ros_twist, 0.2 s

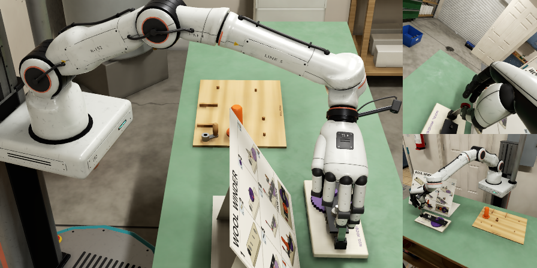R 835 -134 118, 2 -16 -99, 20 -97 16, 22, tips 21 45 176, 33 88 178, 9 88 178, -14 58 88, -31 57 81. Base. Camera 879 -1083 981, -29 76 -58, 94 34 -2

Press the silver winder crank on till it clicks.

twist: {linear: {x: -0.015, y: 0.016, z: 0.073}, angular: {x: 0.00, y: 0.00, z: 0.00}}
gripper: {position: 0.032}
thumb: {thumb_x: 0.000, thumb_y: 0.000, thumb_z: 0.000}
index: {index_x: 0.000, index_y: 0.000, index_z: 0.000}
middle: {middle_x: 0.000, middle_y: 0.000, middle_z: 0.000}
ring: {ring_x: 0.000, ring_y: -0.001, ring_z: 0.008}
little: {little_x: 0.004, little_y: -0.001, little_z: 0.007}
cmd_vel: {linear: {x: 0.000, y: 0.000}, angular: {z: 0.00}}
